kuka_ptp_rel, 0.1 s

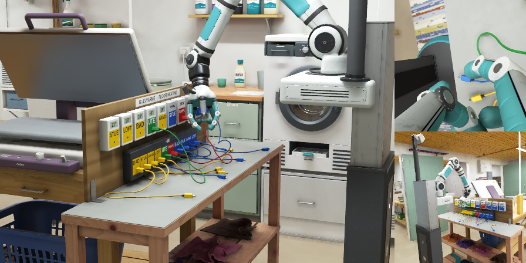R joints -1 36 116 32 49 41, 458 106 185, -27 39 -88, 34 -81 -47, 39, tips 0 28 100, 19 -6 147, 16 22 108, -16 22 108, -19 -6 146. Torso joints 831. Base. Camera -346 2102 562, 38 -91 -18, -92 -38 0

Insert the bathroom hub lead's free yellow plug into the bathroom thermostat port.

PTP_REL {A1 -2.79, A2 0.95, A3 -1.07, A4 -0.74, A5 0.13, A6 -0.84}
GRIP(38.6)
